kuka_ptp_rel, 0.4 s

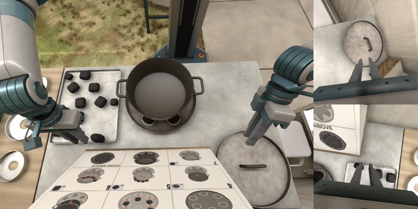R joints 93 53 -98 70 90 -71 18, 755 -491 900, 24 1 -97, 0 -100 -1, 24. L joints 90 28 -96 95 -120 69 -32, 765 92 911, 52 -8 -85, 82 -25 52, 24. Torso joints 660. Camera 824 -205 1426, -34 -2 -94, 2 100 -3

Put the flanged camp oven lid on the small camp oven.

R: PTP_REL {A1 -0.21, A2 -0.12, A3 0.03, A4 -0.36, A5 0.05, A6 0.16, A7 -0.25}
L: PTP_REL {A1 -3.29, A2 1.04, A3 0.96, A4 -4.99, A5 -5.32, A6 -5.28, A7 4.95}
SET_torso({t1 1.2})
